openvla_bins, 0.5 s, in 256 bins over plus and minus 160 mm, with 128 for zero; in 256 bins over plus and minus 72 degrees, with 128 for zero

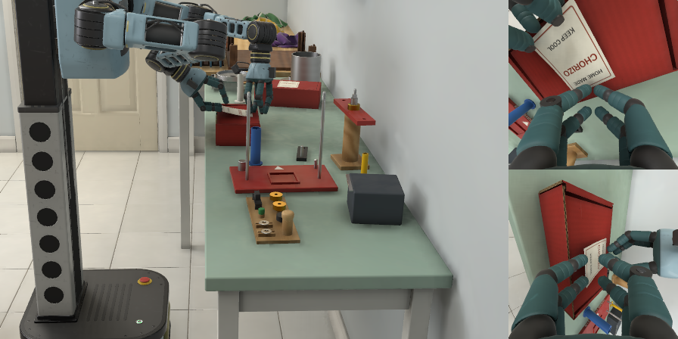R -98 -198 2081, 77 56 29, 63 -75 -22, 14, tips 18 -15 131, 19 15 131, -19 15 131, -19 -15 131. L 12 -180 2087, -4 99 14, 43 -10 90, 2, tips 18 8 130, 19 -10 132, -19 -10 131, -19 10 131. Base. Camera 644, 2 -94 -35

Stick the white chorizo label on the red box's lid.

129 128 128 128 128 128 31 128 128 128 128 128 128 128 128 128 128 128 128 108 122 121 128 131 129 58 129 127 128 128 128 128 128 128 128 128 128 128 128 128 128
